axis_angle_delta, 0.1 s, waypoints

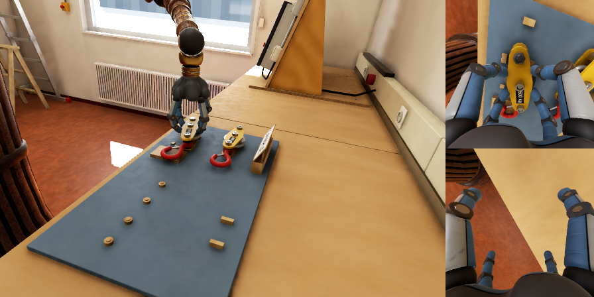R 354 -669 1253, 1 -1 -100, 17 -99 1, 195, tips 0 -110 179, 109 0 179, 0 109 179, -109 0 179. L 555 264 1026, 2 -1 -100, 63 78 0, 64, tips 0 42 178, 41 -4 177, 4 -42 178, -42 5 178. Base. Camera 771 -603 1416, -9 88 -47, 99 15 8

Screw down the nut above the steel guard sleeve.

right position: 0.0 0.0 0.0; rotation: 0.31 -0.95 -0.03 0.1; index: 0.0 0.0 0.0; middle: 0.0 0.0 0.0
left position: -0.1 0.1 0.7; rotation: 0.30 0.95 0.00 1.2; gripper: 4.9; thumb: 0.0 -2.0 -0.9; index: -2.5 1.9 -1.2; middle: -1.5 2.7 -1.3; ring: 2.7 -1.8 -1.3
base: 0.0 0.1 0.0
